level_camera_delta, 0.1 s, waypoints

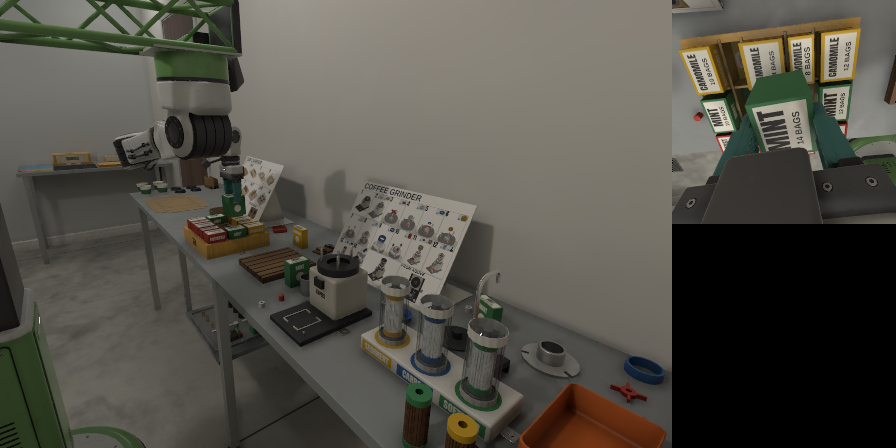R -383 307 1308, 1 100 0, 67 0 -74, 57. Base. Camera 483, 0 30 95, 100 -1 0

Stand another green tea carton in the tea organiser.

R464507496500507501498 B500500500
